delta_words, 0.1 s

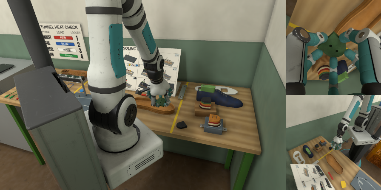R 49 558 798, 12 96 27, 58 -29 77, 46, tips 0 -31 146, 29 -9 146, 19 25 146, -18 24 146, -29 -9 146. Camera 692, -4 54 84, 100 8 0

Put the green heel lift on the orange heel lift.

R right 52 down 1 near 15 tipaway 2 cw 20 tipleft 3 close 15t500503499i497501499m498495498r502498499l504501499
